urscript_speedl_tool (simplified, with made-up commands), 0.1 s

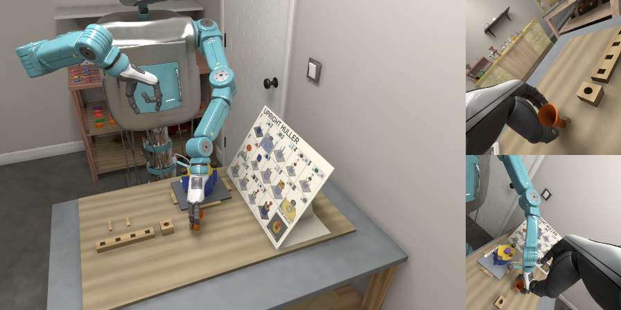R -237 431 885, 0 100 0, 92 0 38, 25, tips 15 19 124, 15 75 125, 6 43 74. L -113 794 839, 0 100 0, -4 0 100, 45, tips 16 -16 124, 23 -76 126, 6 -77 125. Base. Camera 881, 1 55 83, 100 -1 0

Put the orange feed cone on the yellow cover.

right: speedl(in_tool([0.000, 0.000, 0.000, 0.00, 0.00, 0.00]), a=5)
right: rq_move(188)
right: set_thumb([0.000, 0.000, 0.000])
right: set_index([0.000, 0.000, 0.000])
right: set_middle([0.000, 0.000, 0.000])
left: speedl(in_tool([0.000, 0.000, 0.000, 0.00, 0.00, 0.00]), a=5)
left: rq_move(175)
left: set_thumb([0.000, 0.000, 0.000])
left: set_index([0.000, 0.000, 0.000])
left: set_middle([0.000, 0.000, 0.000])
set_base([0.000, 0.000, 0.00])
